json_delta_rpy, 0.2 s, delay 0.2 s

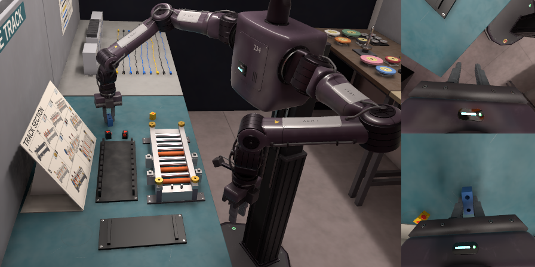R 496 -472 25, 0 0 -100, -99 10 0, 21. L 355 347 138, 0 0 -100, -94 -34 -1, 33. Base. Camera 862 966 898, -43 -73 -53, -89 46 8

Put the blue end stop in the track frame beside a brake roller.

{"right": {"position": {"x": 0.1, "y": 0.6, "z": 4.0}, "grip": 0.00}}
